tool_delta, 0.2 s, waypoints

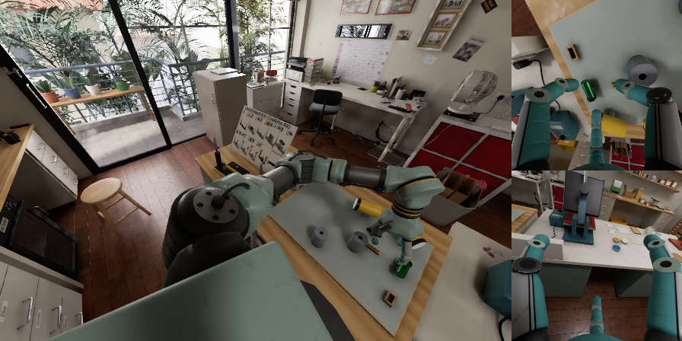R 443 393 -483, 83 29 47, 41 26 -88, 142, tips 0 -82 147, 71 41 147, -71 41 147. L 414 524 238, 14 97 -19, -76 23 60, 61, tips 0 39 146, 33 -19 147, -33 -19 146. Base. Head 66 41. Camera 672, 0 66 75, 100 0 0

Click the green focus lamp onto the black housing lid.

R500500500 L474461546502500516501t500500500i500500500m499499500 B500500500
